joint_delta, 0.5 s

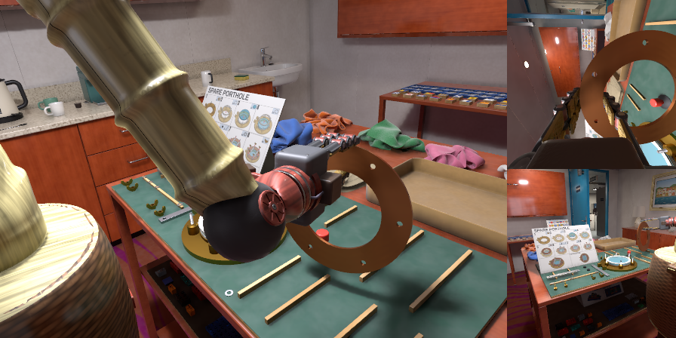R joints 55 -20 92 75 100 75 -58, 530 -247 267, 94 32 -13, -13 -5 -99, 45. Torso joints 259. Base. Camera 109 -586 487, 53 75 -40, 79 -61 -8

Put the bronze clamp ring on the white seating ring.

R494476485537351586498490
